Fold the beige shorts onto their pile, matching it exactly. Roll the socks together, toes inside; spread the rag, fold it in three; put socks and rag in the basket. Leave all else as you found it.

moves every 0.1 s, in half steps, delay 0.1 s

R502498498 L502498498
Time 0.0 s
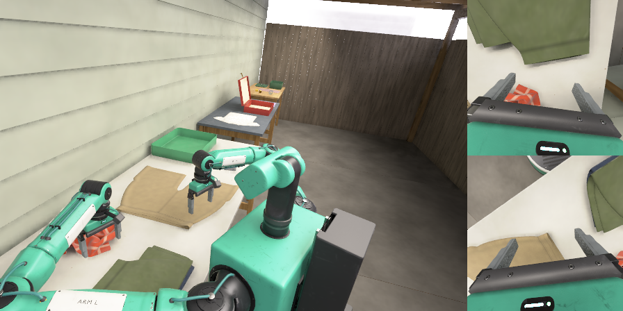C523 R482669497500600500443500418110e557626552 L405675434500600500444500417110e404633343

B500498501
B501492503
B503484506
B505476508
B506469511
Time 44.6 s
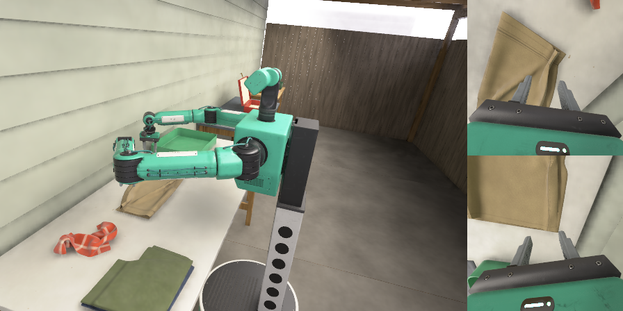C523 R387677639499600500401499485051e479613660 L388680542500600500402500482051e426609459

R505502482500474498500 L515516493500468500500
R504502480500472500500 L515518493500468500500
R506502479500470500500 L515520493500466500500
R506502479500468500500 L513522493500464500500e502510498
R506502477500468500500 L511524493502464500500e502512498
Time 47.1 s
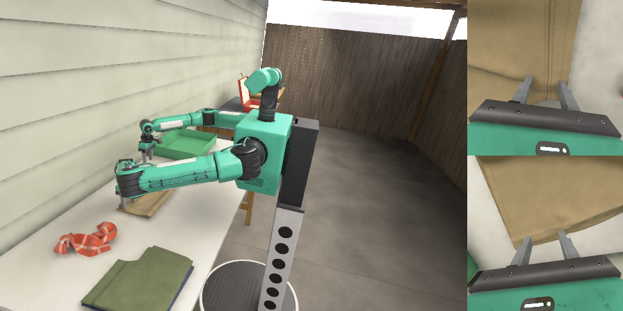C523 R390682617500600500474500403051e476615655 L388705539500600500458500409050e428623460

L473500508
L471500508
L471498508
L470498506
L472498506
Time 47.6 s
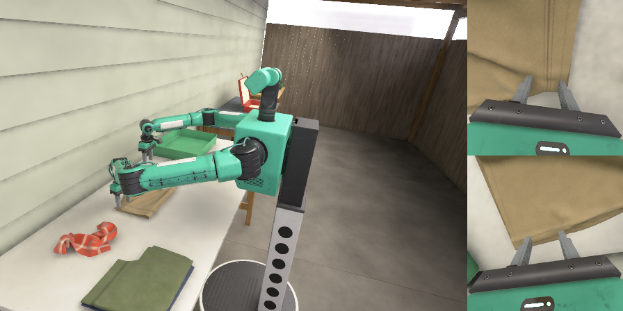C523 R390682617500600500474500403051e476615655 L380706541501600500458500409050e427624466

L472498506
L474498506
L477498508
L480498506
L482498505
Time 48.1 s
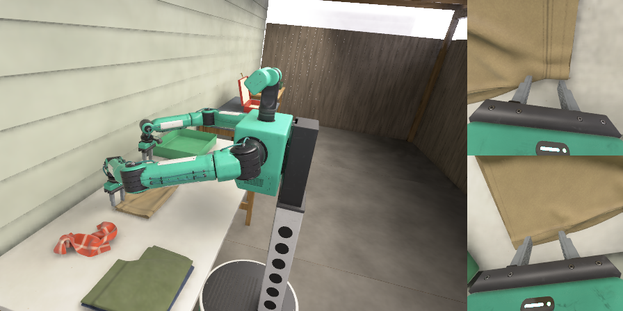C523 R390682617500600500474500403051e476615655 L372706543501600500458500409050e427625472

L486498503
L490498503
L496498500
hold
hold
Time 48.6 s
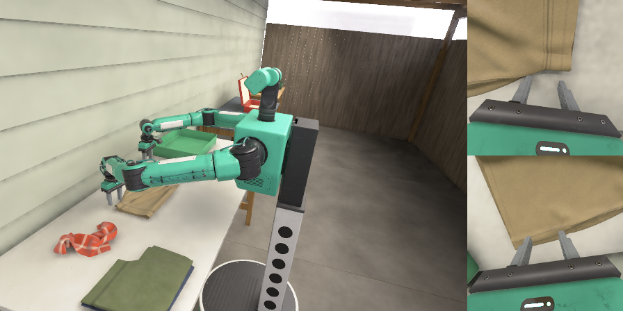C523 R390682617500600500474500403051e476615655 L369706544500600500458500409050e427625475

R504500498500500500503 L506490500e497492508
R504502496500500500507 L510480501500498500500
R503502494 L512470503
R503502490500500500503 L516468503500498500497
R503504490 L520464504500498500500
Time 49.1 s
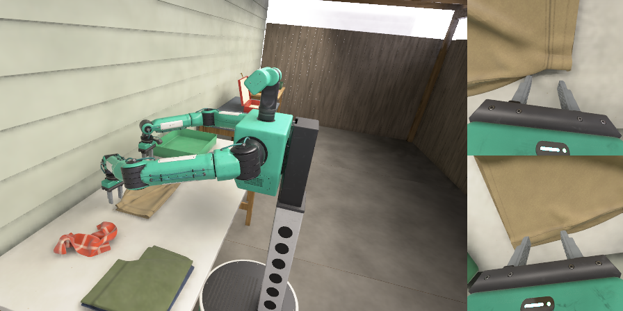C523 R390682616500600500474500403061e475616655 L371702544500600500459500409050e426622472

R503506488500500500504 L522460504500496500500
R503508488 L525458508500496502500
R503508488500500500504 L529458510500496502500
R505510488 L533460511500496502500
R505510486500498500504 L537462515502496504497
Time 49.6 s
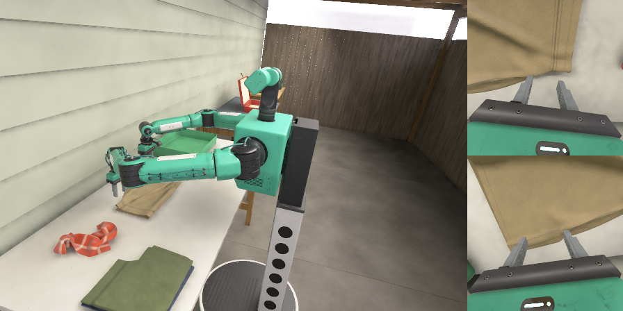C523 R390685613500600500474500403069e475617653 L377692546499600500462500408047e425617468

R505510486 L544466520502496506500e498480494
R503510486500500500503 L546470524502496506500
R503512486 L548474528503496508500
R505512486500500500504 L553480530502494506500
R505512486 L557486533502494506500
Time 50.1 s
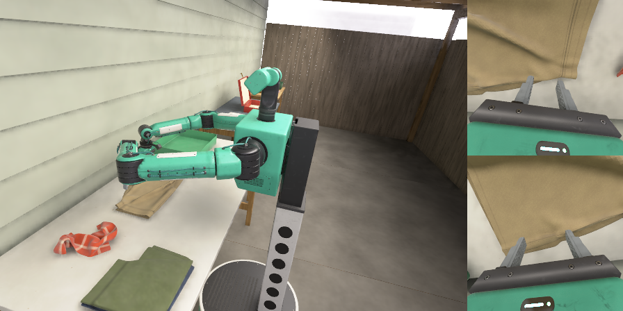C523 R391688610501600500475500403080e474619651 L389684553493600502466500406044e425613466

R505512486500500500504 L559490535502496506497
R503514488 L561498537503496508497
R503514488500500502503 L559502539503494508500e498502524
R505516488 L560510541502494506500e497502534
R505516490500500500503 L560512541502496506500
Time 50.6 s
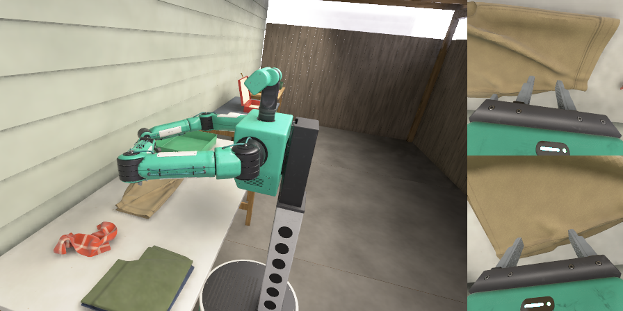C523 R391692606500600500475500403087e473621649 L403684562486599504470500404041e425612471

R505516490 L557516539502496506500
R503514490 L553520538502496506500
R503514490 L549526536500496506500
R503512492 L547528534500496506500
R503514492 L545528534
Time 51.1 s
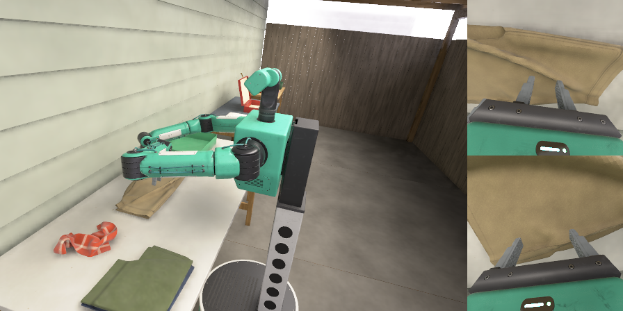C523 R392697604501600500475500403090e473624648 L417690573481598505474499403041e425617481

R503514492 L541528533
R503512492 L537528529
R503510494 L534528525
R504508496 L528524522e506514528
R504506496 L526522520
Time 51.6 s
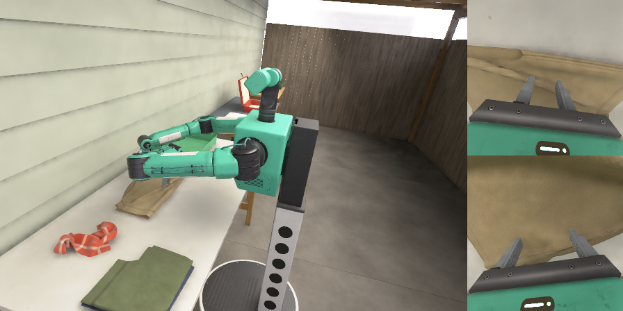C523 R392701602501600500475500403090e472625646 L426697581480598505475499403041e427622490

R503504494 L519516516
R503504494 L517514513
L508506505
R502500498 L506502502
hold
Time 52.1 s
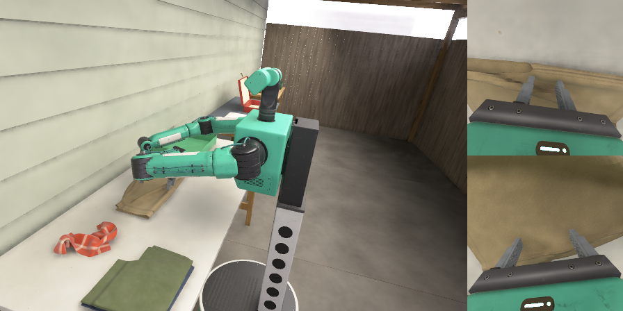C523 R392702601501600500475500403090e472626646 L430701584480598505475500403041e428624493

hold
R502506500 L502508498
R502514500 L502518498
R502520498 L502524498
R502518498 L500522500
R504510500 L502512500502500500497
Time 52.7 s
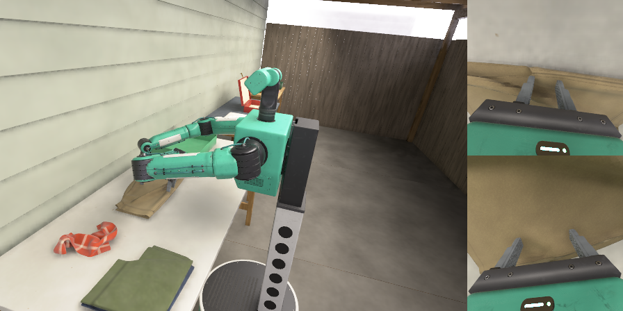C523 R392706601501600500475500403090e472628645 L430705584480598505475499403041e428627493

R502502500
R502498500 L504500498
hold
hold
hold
L504502498500500500503
